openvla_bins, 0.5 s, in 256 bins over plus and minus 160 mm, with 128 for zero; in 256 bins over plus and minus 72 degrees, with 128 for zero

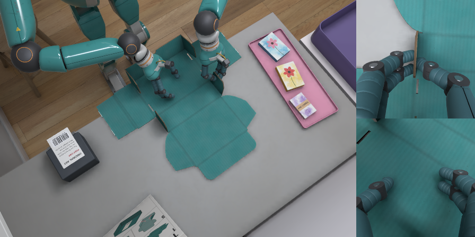R -19 -121 1194, 57 48 67, -30 88 -37, 65, tips 0 -41 145, 12 41 146, -12 41 147. L 131 -148 1163, 21 57 79, -81 56 -18, 0, tips 0 8 144, 12 -7 146, -12 -6 146. Base. Camera 1948, 1 -29 -96

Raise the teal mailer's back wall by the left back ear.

128 128 128 128 128 128 159 128 128 128 128 128 128 128 128 128 112 110 136 133 124 128 0 128 128 128 128 128 128 128 128 128 128 128 128
